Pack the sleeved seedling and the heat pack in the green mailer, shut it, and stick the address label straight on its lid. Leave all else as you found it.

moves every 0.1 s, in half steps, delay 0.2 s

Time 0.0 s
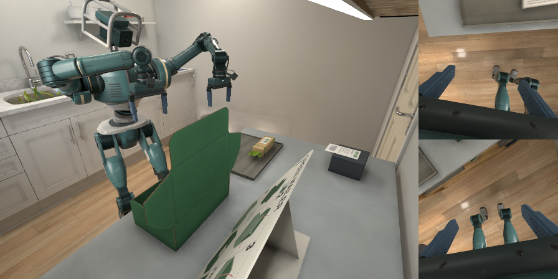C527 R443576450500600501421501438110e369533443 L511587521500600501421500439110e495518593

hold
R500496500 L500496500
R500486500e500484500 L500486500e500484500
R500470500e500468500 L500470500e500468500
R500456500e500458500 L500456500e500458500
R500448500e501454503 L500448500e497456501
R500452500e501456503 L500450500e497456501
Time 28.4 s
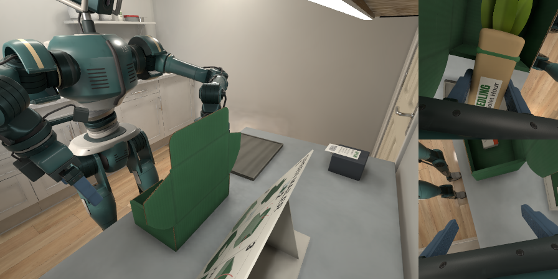C527 R432576343519595525581500441110e348537339 L496600411500600500419500558051e505550485

L438502412
L441504416
L464502447
hold
L502498501
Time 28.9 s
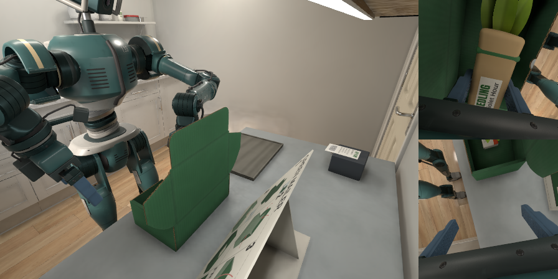C527 R432577343519595525581500441110e348537339 L481602390500600501419500558051e495550464

hold
L500506500
L500534500
L502564501
L502576501
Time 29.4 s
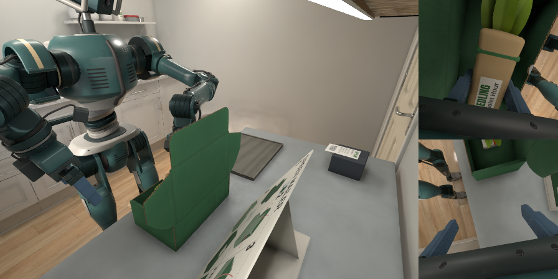C527 R432576343519595525581500441110e348537339 L481603390500600500419500558051e495550464

L500572500
L500554500
L500540500
L500530500
L500526500500500500516
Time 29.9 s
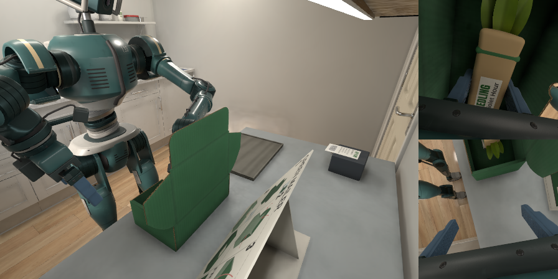C527 R432576343519595525581500441110e348537339 L481621390500600500419500558051e492559465

L500514500
L500506500
hold
L500494500
L500460500e513478502
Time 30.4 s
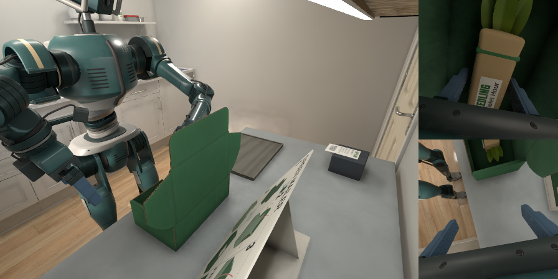C527 R432576343519595525581500441110e348537339 L481624390500600500419500558067e491560465

L500424500e521460503
L500406500
R504498500500500500460 L501404503500500500497
R521488497500500500460 L506410510499500502500
R542474496500500500460 L515416520498500504497
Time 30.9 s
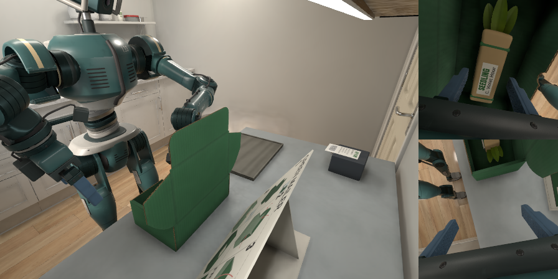C527 R432576343519595525581500441110e348537339 L481609390500600500419500558067e494554465

R555468496500500500460 L526424537496500505500
R558470495500500500460 L537430551490500506497
R555472496500500500460 L542436560489500508500
R555474496 L545438564489500508497
R558478495 L546438565490500506500
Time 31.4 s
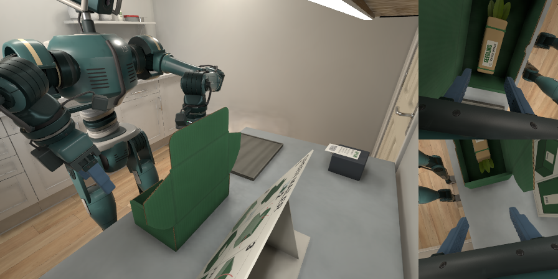C527 R445569342518595525581500441063e363538336 L489586401496600493419500558058e504545478

R558482495 L546440565490500506497e524478578
R560486496 L547442558489500508500e519478571
R562492497 L551446547488500507497e512482557
R560504496498500499500 L559460520489500508500e507484532
R554514495 L569474491489498508497e503486504
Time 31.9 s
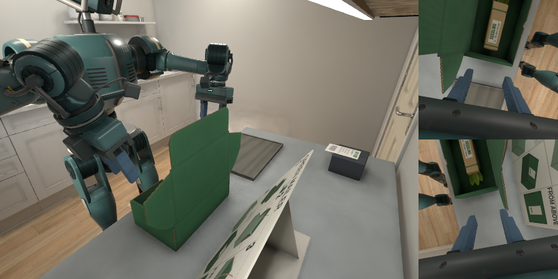C527 R459565340518595525581500442041e377537337 L500571415489598484419500558049e509541494

R535514497 L577486464488498507500
L575494450488500506497
L548500465494500504500
L516500485497500501497
hold
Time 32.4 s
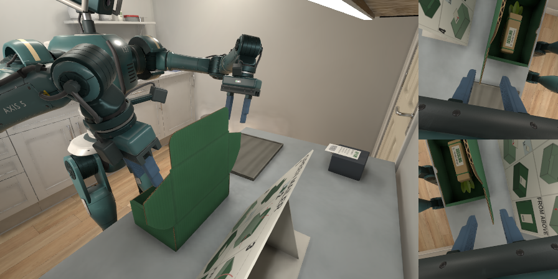C527 R469567340518595525581499442041e388537339 L519566409482595475418500558043e510538492

hold
R507522503500500500495 L497524492500498500495
R514544509 L494548486
R514552511 L492554485502500501495
R510544512500498500495 L493544488
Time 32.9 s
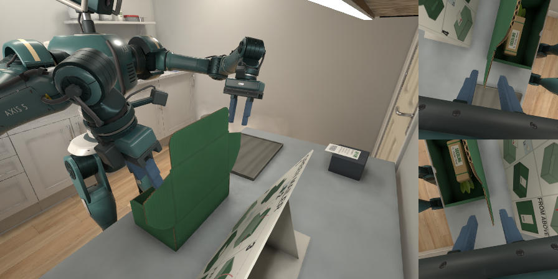C527 R470571341519595525581499442036e388539339 L519571407482595474418500557035e509540491

R508540511 L492540489
R506536510e501512503 L494538490
R504522506e500502500 L496524494
R501508503
hold
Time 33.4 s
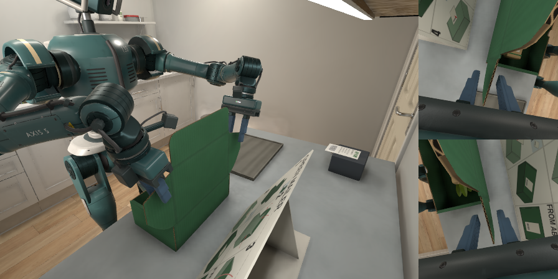C527 R472581343518595525582500442031e389543340 L517581404482595475418500557030e508545490

R500500500500500500495 L500500500500500500495
L500500500
R500500500500500500495 L500500500500500500495
L500500500500500500495
R500500500500500500495 L500500500500500500495
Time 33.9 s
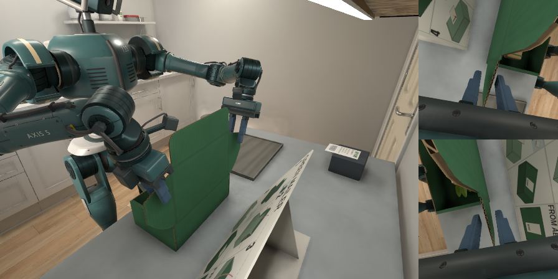C527 R472581343518595525582499442020e389543340 L517581404482595475418500557023e508545490

L500500500500500500495
R500500500500500500495 L500500500500500500495
L500500500500500500495
R500500500500500500497 L500500500500500500496
L500500500500500500497
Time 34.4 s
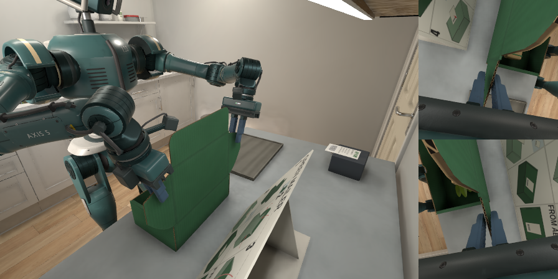C527 R472581343518595525582499442010e389543340 L517581404482595475418500557010e508545490

R500500500500500500497
L500500500500500500497
hold
hold
R500500500500504500500 L500500500500496500500
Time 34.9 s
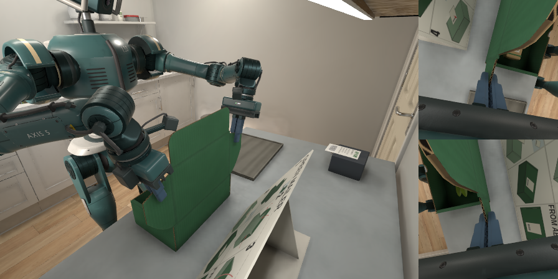C527 R472581343518595525582500442002e389543340 L517581404482595475418500557002e508545490

R496500503500516500505 L496500503500484500500
R493498505499530497500 L491500505500470500505
R491498509499538497500 L488500506500462500500
R491498509501540498500 L486500506500460500500
R493500510501540498500 L487500505500460500500
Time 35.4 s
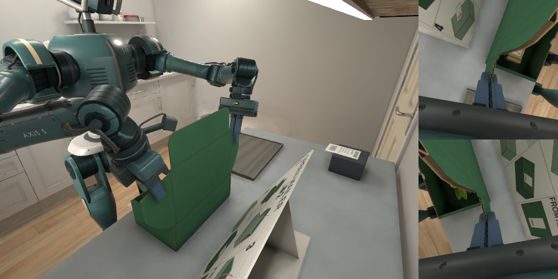C527 R471581344522595522572499431002e386543339 L516581405487595472410501544002e508546492

R493500510499538497500 L488502503500460500500
R492500512499538497500 L486500502500462500500
R494498513499540497500 L485500504500462500500
R494500513500540496500 L486502502500462500500e502496505
R494500513500538496500 L487502500500460500500e501498503
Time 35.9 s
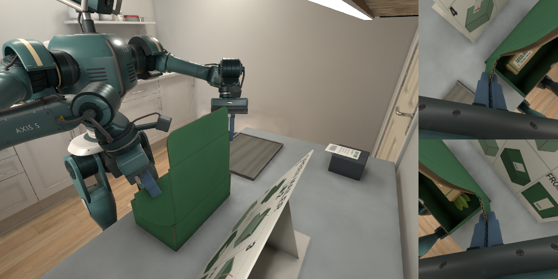C527 R469581347530595511539498408002e378545338 L512581406500594467400503506002e508548498

R496500513500538496500 L485502499500460500500
R497500514500540496500 L485502499500460500500
R497500514500540496500 L485502499498462499500
R497500514501538494500e494500499 L483504498498462499500
R497502514499538493500e498498499 L483504498496462500500
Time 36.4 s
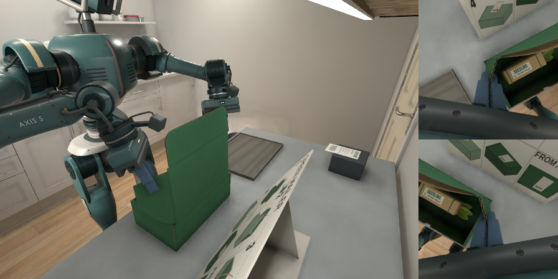C527 R467582350534594499507497400002e376545338 L509581406513594467404504473002e508549498

R497502514499538493500 L483504498496462500500
R498502517500538491500 L484504497496462498500
R498502517500538491500 L484506497495462497500
R498502517500538491500 L484506497494464499500
R499504515500536491500 L482506496492464498500
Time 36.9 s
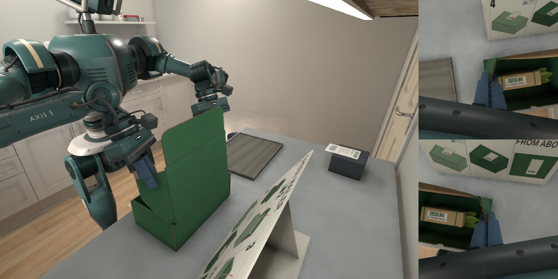C527 R466582354537591484468497405002e376547338 L505582406528591470422503438002e507552494

R499504515499536488500 L482508496491464496500
R498506517498536486500 L482508496489464495500
R495508520497532483500 L480510499487468494500
R490510520494528479500 L477514502484472488500
R485516522491522473500 L475520506480478481500
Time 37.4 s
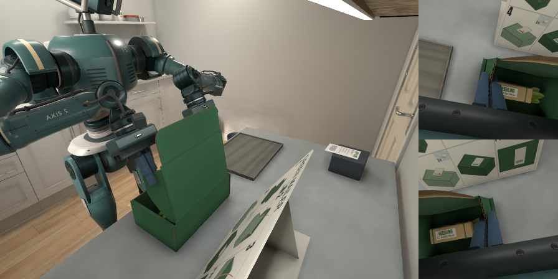C527 R466584358540586469438501421002e379551340 L501583405542586472446499416002e504556489

R481520522485514471500 L473524509480486477500e491524509
R479524521484506470500 L473530514480494473500e491524514
R480528519479500470500 L474534516481498471500e491526518
R478530518479496470500 L477536515482502469500
R478532518478496472500 L478538514482502469500
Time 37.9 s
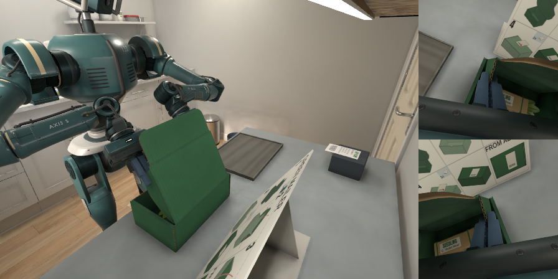C527 R461589363557567452430509429002e371558342 L494588409564567462456491411002e502562491

R481534515478496472500 L480540513482502469500
R484536515476494473500e471530515 L483542512484504468500
R485536513475494474500e475526515 L488542512487504467500e487524505
R488538512475494474500 L490544511487504467500e485522499
R489538508472492475500 L493544510488504465500
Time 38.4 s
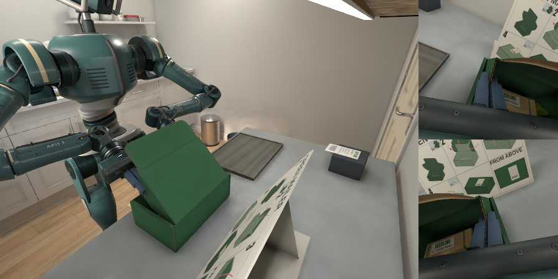C527 R456598366573537442434511425002e362567346 L489597412578536449450488414002e498570494

R492538507473492478521 L494542508492504467522
R495524506484494488500 L496528503496502480500
hold
hold
R498504499499500502500
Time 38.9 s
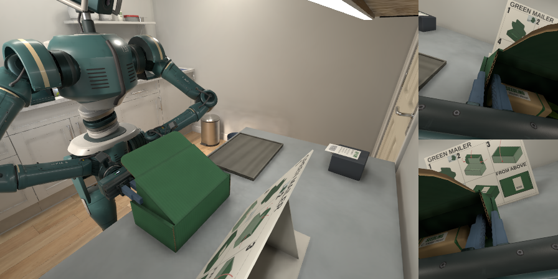C527 R454604367579514441439508421021e359572350 L488604413582514445445491417022e495575494

L502500501501500498500
hold
hold
hold
R485494513 L483496512e492512507
R468488525 L465490523e482526518
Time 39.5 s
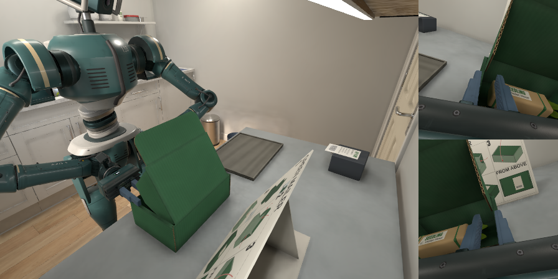C527 R454605367579514441439508421023e359572350 L488604414582514445445492417024e495575494

R459486529 L456486527e478532523
R460488523502500501495 L463488526501500503521e477530529
R467494500511496510500 L488496530501502516500e486520556
R473498474523490518500 L514504536504504529500e505498576
R479502461527488522495 L526506537503506535500
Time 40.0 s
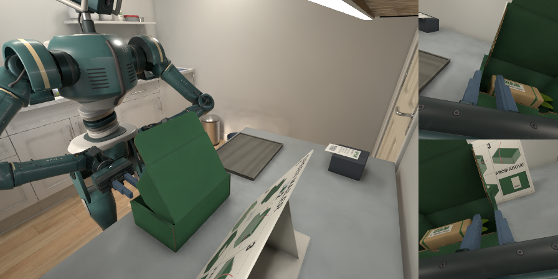C527 R445602373579516441440508421019e353570349 L480602420582516445445491417033e490581502

R483504461528488525500 L527506531504506538500
R491502460528488525496 L524506527504504538500
R496502458529488523500 L524506525504504538500
R502502459529488523497 L523504522504502538500
R508504457529488523500 L522502519504502538500
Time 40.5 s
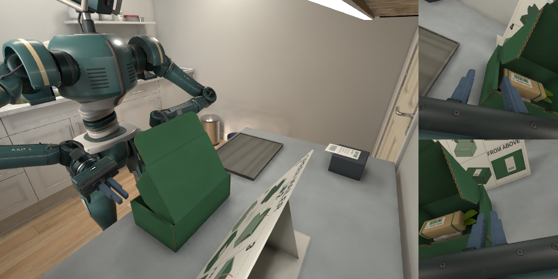C527 R441602363578545458446517418009e340549343 L486603428569544443447477418045e496573520

R516504454530488521497 L522502515503502539500e519448543
R522504455530488521500 L521502512503502539500
R530502457529488518500e519476489 L520498510503500535500
R535502459528490516500 L516496508504500533500
R542504460526490515500 L515494505502498532500
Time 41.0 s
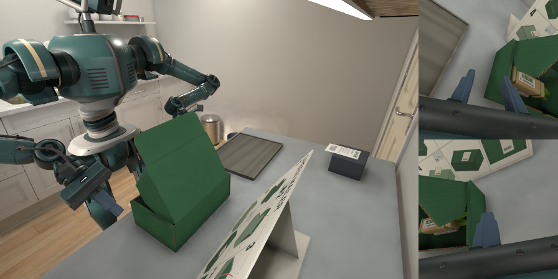C527 R444603351571568482451529418000e338538342 L492604432548567444456463418045e500560531

R546508460529490514500 L516492503501498534500
R552510461529490514500 L516492499501498534500
R563512462531488513500 L517486497499496535500
R570516470534486512500 L516482494498494537500
R572518479536486508500 L513478491497494539500
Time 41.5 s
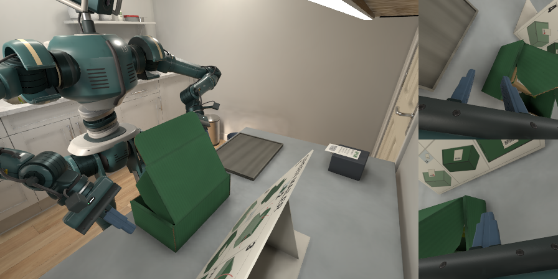C527 R457605340562578507454544423000e354538337 L497602433527580446470454417045e502552536

R569520491537488507500 L511474487495494538500
R564520502536488504500 L509470486493492537500
R559520515535488501500 L505466485493492537500
R552520530535488501500 L504464482492492536500
R544520546536488500500 L500462482489492537500e504488497
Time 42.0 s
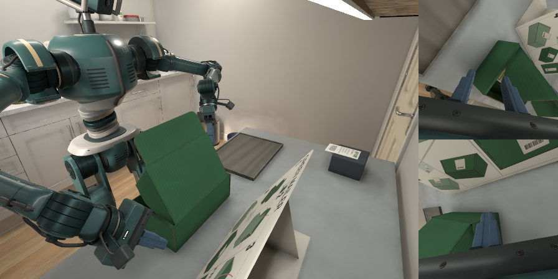C527 R475610337554573541460565436000e380549339 L500595430502583444493444417045e503548536

R536520559536488500500 L497460483489492537500
R526516557530492499500 L497458483487492536500
R513508533516496499500 L494460484485492535500
L494462486486492533500
L492460485484494532500
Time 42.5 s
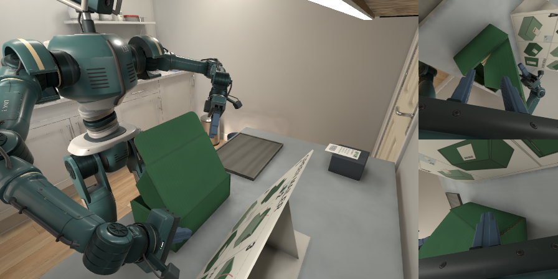C527 R485614349549557565466582454000e395557347 L500586426481575437517439423045e503546536

L492462485482494533500
L490464488482496533500
L492464489482496533500
R500500500 L492466489480496532500
L492470489480498532500
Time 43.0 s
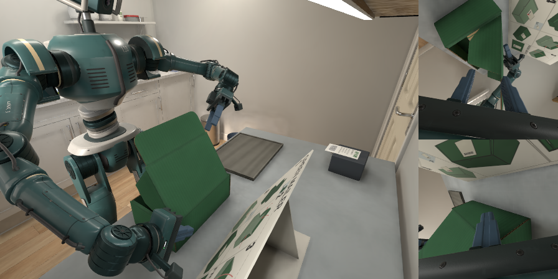C527 R486614350549556567467583455000e396558347 L497574422463554425543438434045e502550537

L491472491478498532500
L491472491478498532500
L491474491480498532500
L492480494482500527500
L497490496
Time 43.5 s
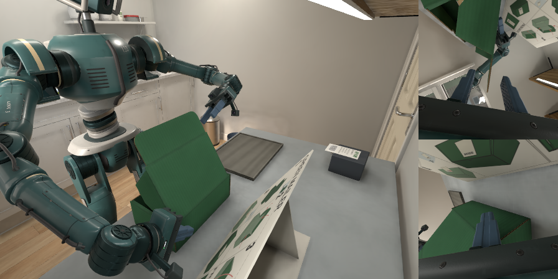C527 R486614350549556567467583455000e396558347 L495566419452526416563443447045e499557538

hold
L500498500500500500500
hold
R504504506 L494502495500500500495
R510514520 L482504478498500499500
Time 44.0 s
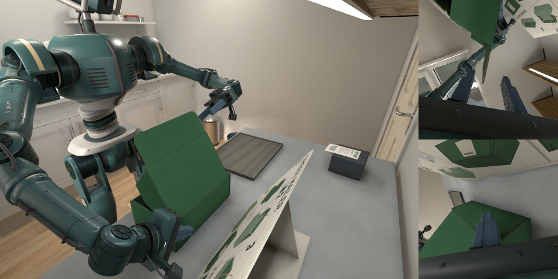C527 R486614350549556567467583455000e396558347 L494564419450517415568446450045e498559537

R516520532500498500500 L471504464496498498500
R516518532 L471504464499498497495
R508514524 L475502468e510500478
R498508517 L479500470500500500495e510498478
R493502510 L484500474
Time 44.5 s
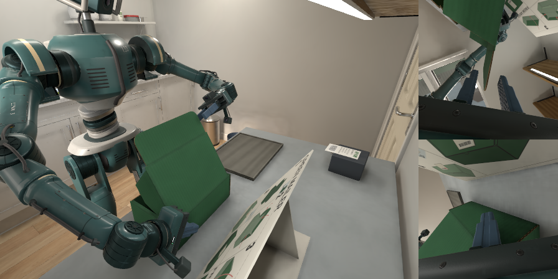C527 R489618357549556567467583455000e398561349 L488565411451516414567445451035e500561532

R494500504 L491500487
hold
L500502500
L500502500500500500495
hold
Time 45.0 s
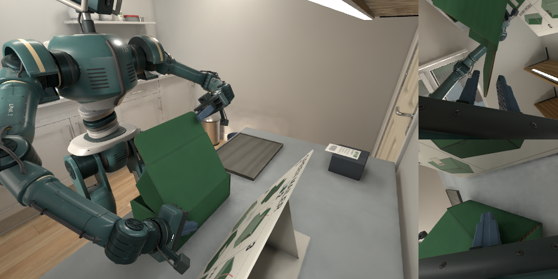C527 R488618358549556567467583455000e396561349 L486565408451516414567445451030e500561530

L500500500500500500495
hold
L500500500500500500495
hold
L500500500500500500495
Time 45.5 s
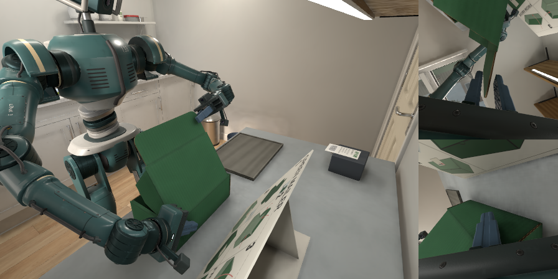C527 R488618358549556567467583455000e396561349 L486565408451516414567445451015e500561530

hold
L500500500500500500497
hold
L500500500500500500497
hold
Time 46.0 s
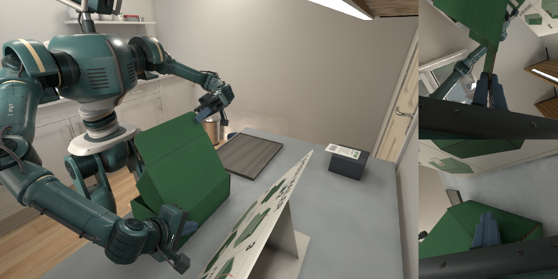C527 R488618358549556567467583455000e396561349 L486565408451516414567445451005e500561530

hold
hold
L493506505491498487500
L483514512482498473505
L480520515477500469500
L482522514477500469500
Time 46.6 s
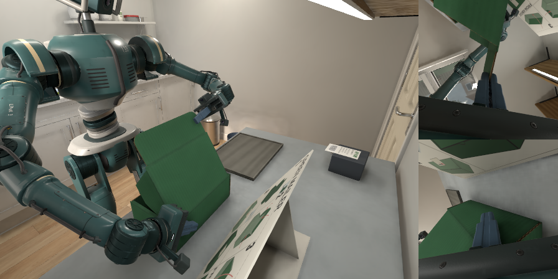C527 R488618358549556567467583455000e396561349 L485566408452516414565441452002e500561530

L482522514480500468500
L483522512478500467500
L486524511478498467500
L486524511478498467500
L487526509478498467500
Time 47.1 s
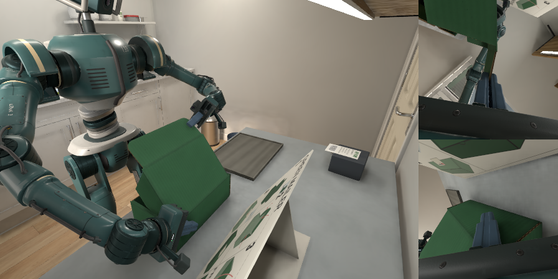C527 R488618358549556567467583455000e396561349 L479572412455511411543416468002e492570536

L488526507478498467500
L488526507478498467500
L490526506478498467500
L491528505478498467500e465530503
L491528505478498467500
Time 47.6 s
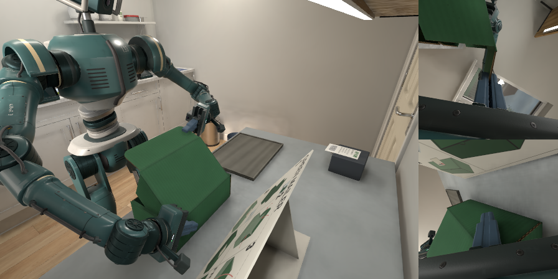C527 R488618358549556567467583455000e396561349 L476578415457504410518402487002e483579539

L492528503478498467500
L495528502478498467500
L497524501478498467500
L501520498477498469500
L503518495479498470500
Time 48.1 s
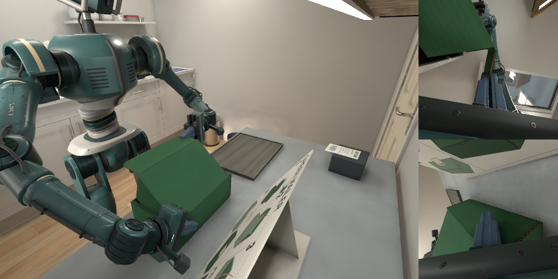C527 R488618358549556567467583455000e396561349 L474585417457497410490401508002e473587538

L505516494480498468500
L505516494478498467500
L508516493477498469500e483518481
L508514493479498470500e488516479
L509514491480498468500
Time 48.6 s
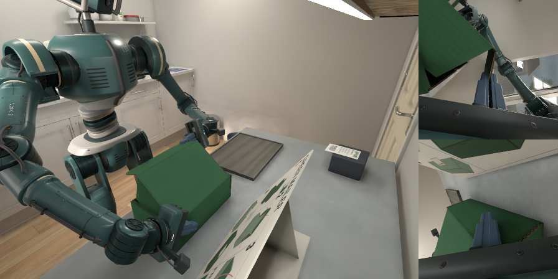C527 R488618358549556567467583455000e396561349 L474590416456491411463411528002e467593533

L511514492480498468500
L511512492480498468500
L512510490480496468500
L512508490482496473500
L508496493496498494500
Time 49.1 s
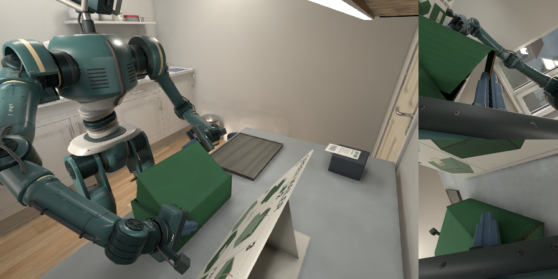C527 R488618358549556567467583455000e396561349 L476593415452485413441432544002e464597526

L504484497512498517500
L501478498520496527500
L501476498523496531500
L501476498521498530500e522480524
L504476497521498530500
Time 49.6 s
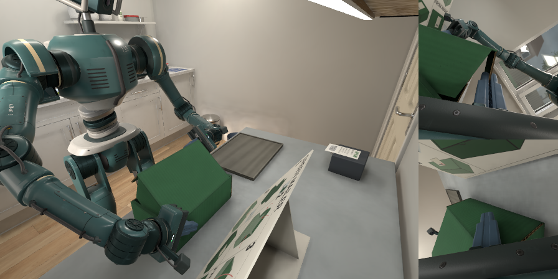C527 R488618358549556567467583455000e396561349 L477590414454487412445426540002e466596528

L504474497521498530500
L504474495521498530500
R500500500 L506474496521498530500
L507474495521498530500
L507474495521498530500
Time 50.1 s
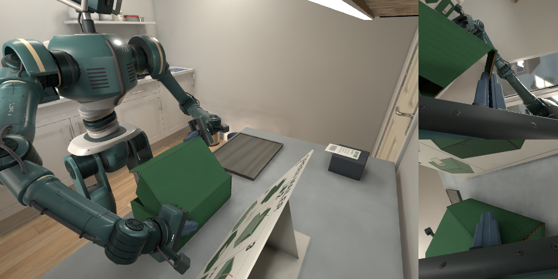C527 R488618358549556567467583455000e396561349 L478584413457492410467409525002e472591532

L509476495521498530540
L505480498518500527540
L500486500515500520540
L500490500513500520535
L503490504512500517500
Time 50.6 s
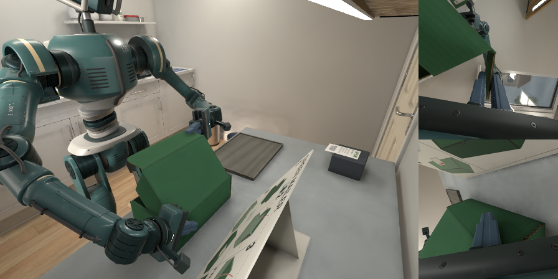C527 R488618358549556567467583455000e396561349 L480578412458499409495400504020e481583534

L515492523508500511500
L529494541e504478533
L525486535501506489500
L515474516502514477500
L504466500503518470500
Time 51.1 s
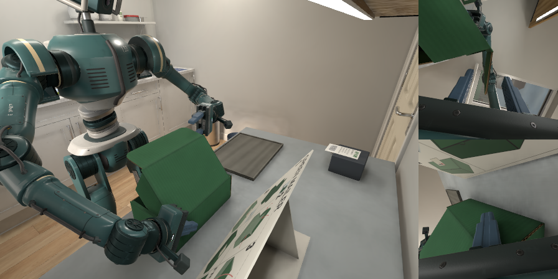C527 R488618358549556567467583455000e396561349 L484576418458502409504400496050e484577539

L501464494506520470500
L501462494506520470500
L503460495504520469500
L501462494504520469500
L502464492505520467520
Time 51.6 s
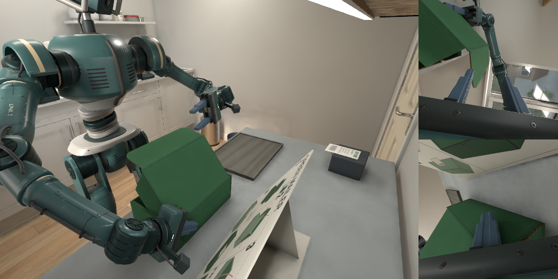C527 R488618358549556567467583455000e396561349 L485567418447517417478403494050e492571535

L498470490505520467500
L495478487506520470500
L491486482506520470500
L489494477504520469500
L486502473504520469500
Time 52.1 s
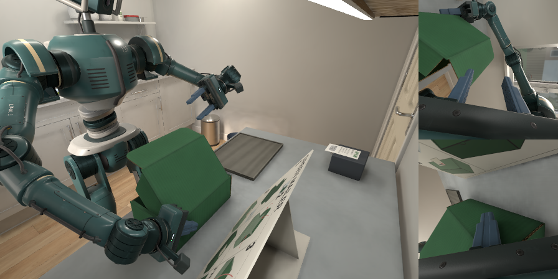C527 R488618358549556567467583455000e396561349 L485559415440539430448415498050e502562522

L483506472504520469500
L483510472505518467500
L484510470505518467500
L484510470506520470500
L484508470506520470500
